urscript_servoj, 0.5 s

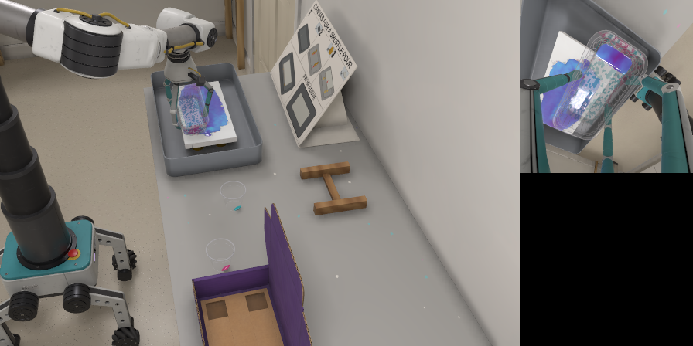R joints 79 33 -104 86 -94 65 50, 516 -68 130, 0 10 -99, -100 -8 -1, 75, tips 0 -55 200, 31 23 200, -31 23 199. Torso joints 527. Base. Camera 491 -1323 1044, 14 73 -67, 98 -19 0
servoj([1.3862, 0.5816, -1.8207, 1.5017, -1.6489, 1.1310, 0.8644])
rq_move(145)
set_thumb([0.000, -0.055, 0.200])
set_index([0.031, 0.023, 0.200])
set_middle([-0.031, 0.023, 0.199])
set_torso([0.527])
set_base([0.000, 0.000, 0.0000])

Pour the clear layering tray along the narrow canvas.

servoj([1.3759, 0.8474, -1.8623, 1.5564, -1.6689, 1.1092, 0.6520])
rq_move(168)
set_thumb([0.000, -0.048, 0.200])
set_index([0.031, 0.018, 0.199])
set_middle([-0.032, 0.019, 0.199])
